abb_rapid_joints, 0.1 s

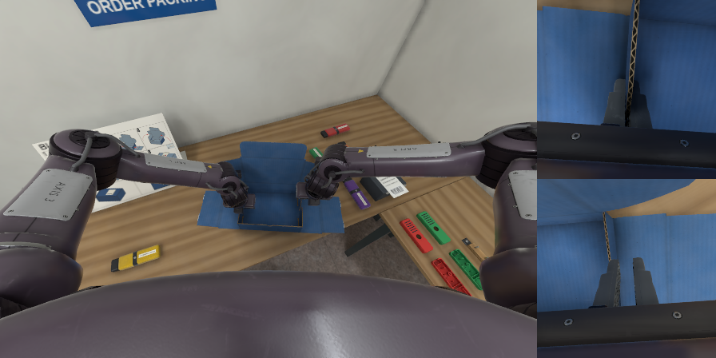R joints 82 38 -115 106 -54 -31 -25, 458 -146 110, 30 -1 -95, -5 -100 0, 14. L joints 75 23 -123 88 -43 -26 -31, 463 103 20, 26 -1 -97, -5 -100 0, 2. Torso joints 759. Base. Head 0 57. Camera 122 0 756, 54 0 -84, 0 -100 0
T_ROB_R: MoveAbsJ [81.7,38.0,-115.3,105.7,-54.4,-30.5,-24.8], vmax, fine, tool0;
T_ROB_R: g_MoveTo 13.6;
T_ROB_L: MoveAbsJ [74.8,23.4,-122.8,87.7,-42.8,-25.5,-31.4], vmax, fine, tool0;
T_ROB_L: g_MoveTo 2.5;
Set_torso [759.1];
Set_base [0.0,0.0,0.0];
Set_head [0.1,57.4];

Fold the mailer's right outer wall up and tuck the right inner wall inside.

T_ROB_R: MoveAbsJ [83.2,46.3,-118.4,108.4,-50.5,-29.2,-31.1], vmax, fine, tool0;
T_ROB_L: MoveAbsJ [73.9,22.8,-123.4,86.4,-41.5,-25.6,-32.3], vmax, fine, tool0;
T_ROB_L: g_MoveTo 0.0;
Set_base [0.0,-0.1,0.0];
